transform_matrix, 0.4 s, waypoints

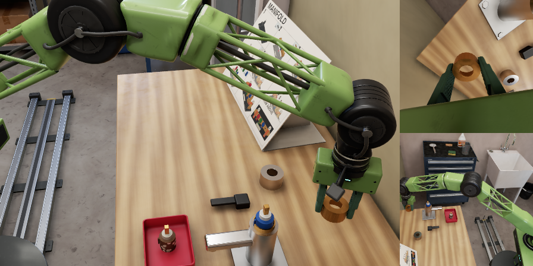R 1097 -82 990, 0 0 -100, -99 14 0, 49. Camera 908 -646 1616, -11 77 -63, 99 15 0
matrix: -0.140 -0.990 0.004 1.097 -0.990 0.140 0.000 -0.082 -0.001 -0.004 -1.000 0.990; gripper: 0.049

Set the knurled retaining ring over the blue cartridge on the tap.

matrix: 0.433 -0.901 -0.001 1.055 -0.901 -0.433 0.001 -0.099 -0.001 0.001 -1.000 1.049; gripper: 0.040
